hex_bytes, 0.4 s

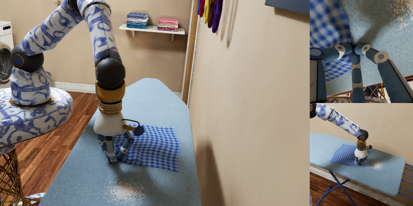R -92 463 670, 1 100 0, -85 1 -53, 18, tips 0 -29 143, 6 -9 145, -8 -9 146. Camera 1358, 3 39 92, 100 -7 0

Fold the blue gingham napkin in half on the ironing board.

7EE7EC807800800800D2280088182098F90A88A66991188E
